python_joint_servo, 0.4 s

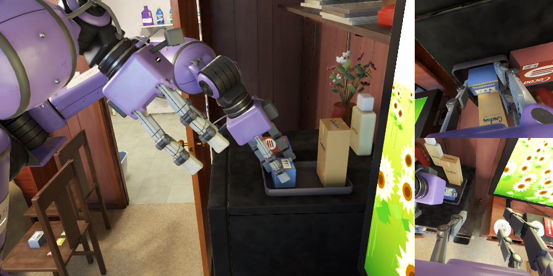R joints 148 81 -88 116 90 -86 -108, 571 -161 1354, 64 -7 -76, -11 -99 0, 80. L joints 131 50 -93 83 89 -69 58, 732 8 1191, 50 -5 -87, 10 99 0, 58. Torso joints 470. Camera 576 -626 1565, 0 91 -41, 100 -4 -9
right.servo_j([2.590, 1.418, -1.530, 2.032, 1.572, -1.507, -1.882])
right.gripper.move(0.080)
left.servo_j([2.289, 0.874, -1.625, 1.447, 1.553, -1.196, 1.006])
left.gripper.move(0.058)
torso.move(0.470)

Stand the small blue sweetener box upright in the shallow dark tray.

left.gripper.move(0.070)
